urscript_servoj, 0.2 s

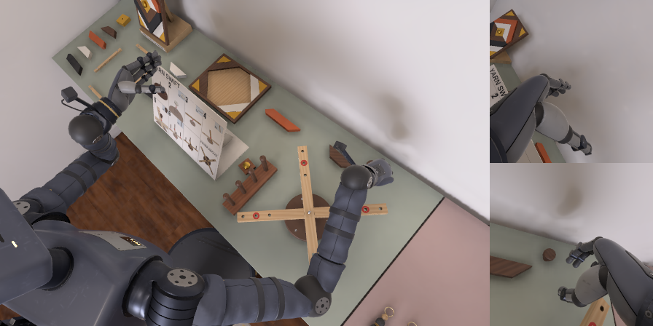R joints 23 52 -5 84 29 -75 45, 566 -559 118, 5 6 -100, 71 -70 0, 44, tips 15 17 124, 24 76 125, 6 76 125, -10 40 66, -22 39 60. L joints 51 13 -30 133 7 -90 119, 534 30 490, 59 -80 -9, -80 -60 3, 96, tips 15 12 123, 21 -106 124, 4 -106 125, -13 -107 122, -28 -104 102. Torso joints 702. Base. Camera 214 -430 1014, 28 28 -92, 35 -92 -17
servoj([0.4024, 0.9064, -0.0942, 1.4678, 0.5137, -1.3122, 0.7787]) # right
rq_move(139) # right
set_thumb([0.015, 0.017, 0.124]) # right
set_index([0.024, 0.076, 0.125]) # right
set_middle([0.006, 0.076, 0.125]) # right
set_ring([-0.010, 0.040, 0.066]) # right
set_little([-0.022, 0.039, 0.060]) # right
servoj([0.8902, 0.2182, -0.5314, 2.3223, 0.1182, -1.5657, 2.0697]) # left
rq_move(0) # left
set_thumb([0.015, 0.012, 0.123]) # left
set_index([0.021, -0.106, 0.124]) # left
set_middle([0.004, -0.106, 0.125]) # left
set_ring([-0.013, -0.107, 0.122]) # left
set_little([-0.028, -0.104, 0.102]) # left
set_torso([0.702])
set_base([0.000, 0.000, 0.0000])

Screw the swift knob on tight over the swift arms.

servoj([0.5661, 0.8628, -0.1869, 1.1985, 0.5165, -1.1824, 0.5796]) # right
rq_move(137) # right
set_middle([0.006, 0.077, 0.125]) # right
set_ring([-0.011, 0.040, 0.066]) # right
set_little([-0.021, 0.039, 0.060]) # right
servoj([0.8893, 0.2188, -0.5305, 2.3225, 0.1193, -1.5642, 2.0694]) # left
set_base([0.000, 0.000, -0.0001])
